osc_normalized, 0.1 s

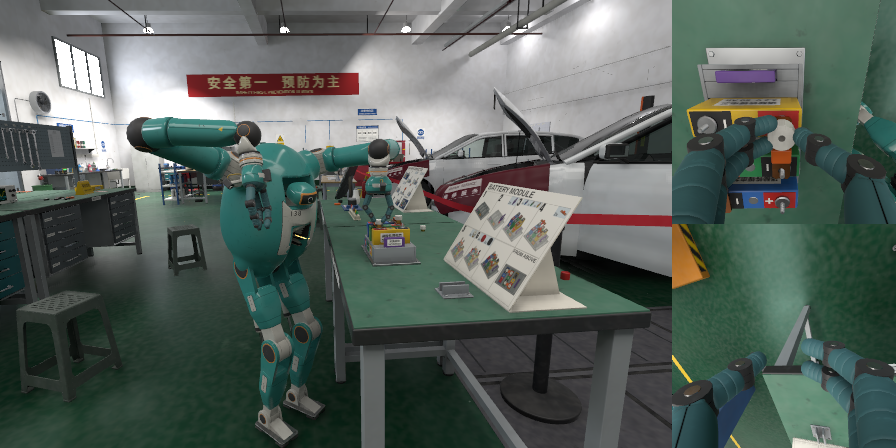R 396 -448 205, 28 -16 -95, -46 84 -28, 31, tips 0 -25 146, 12 24 147, -12 24 147. L 473 24 147, -1 -1 -100, -80 -61 1, 15, tips 0 17 145, 12 -14 146, -12 -17 147. Base. Camera 1101 -1073 378, -58 79 -19, 81 59 -3

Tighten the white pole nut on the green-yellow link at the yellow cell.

[0.000, 0.000, 0.000, 0.000, 0.000, 0.000, 0.50, 0.000, 0.000, 0.000, 0.000, 0.000, 0.000, 0.000, 0.000, 0.000, -0.003, 0.001, 0.000, 0.009, -0.003, -0.246, 0.99, 0.000, 0.000, 0.000, 0.000, 0.000, 0.000, 0.000, 0.000, 0.000, 0.000, 0.000, 0.000]
